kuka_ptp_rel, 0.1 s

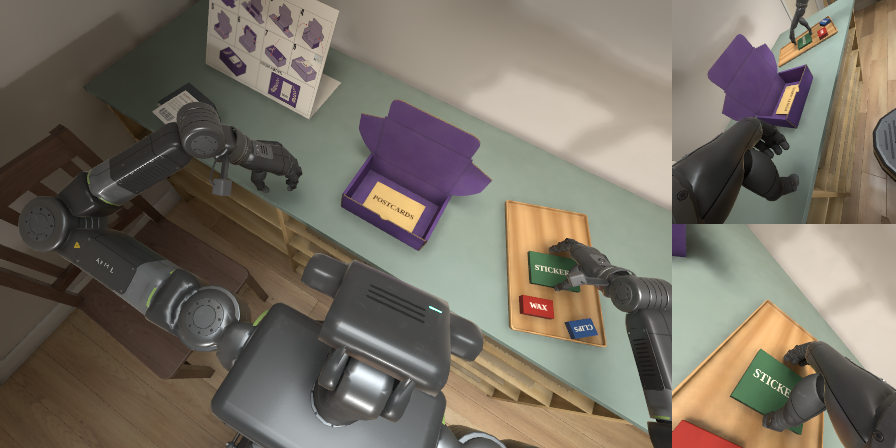R joints 98 74 -90 96 85 -52 6, 557 -392 833, 0 0 -100, 96 29 0, 88, tips 15 0 125, 21 102 125, 4 105 124, -13 109 121, -28 106 101. L joints 104 91 -69 127 113 -73 -10, 361 299 963, 0 0 -100, -65 76 0, 39, tips 15 -20 124, 21 -74 126, 4 -73 125, -12 -74 121, -27 -77 109. Torso joints 172. Base. Camera 77 39 1602, 38 15 -91, 46 -89 5

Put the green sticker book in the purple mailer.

R: PTP_REL {A1 -0.53, A2 -0.01, A3 -0.11, A4 -0.10, A5 -0.18, A6 0.61, A7 -0.05}
R: GRIP(96.0)
